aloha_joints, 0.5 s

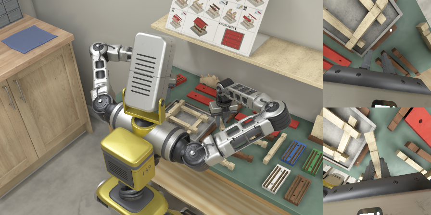R joints 122 38 -117 116 -69 72 20, 382 -128 77, 1 4 -100, 75 -66 -1, 17. L joints 113 50 -106 116 -75 85 -86, 385 185 83, -1 -1 -100, -51 86 0, 28. Torso joints 329. Base. Camera -650 -665 1198, 57 48 -66, 62 -79 -4
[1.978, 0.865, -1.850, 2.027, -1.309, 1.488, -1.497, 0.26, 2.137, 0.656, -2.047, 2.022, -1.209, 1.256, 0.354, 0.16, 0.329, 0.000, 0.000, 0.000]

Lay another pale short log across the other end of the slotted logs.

[2.010, 1.015, -1.938, 1.928, -1.344, 1.503, -1.202, 0.26, 2.202, 0.386, -2.043, 1.947, -1.080, 1.185, 1.060, 0.00, 0.329, 0.000, 0.000, 0.000]
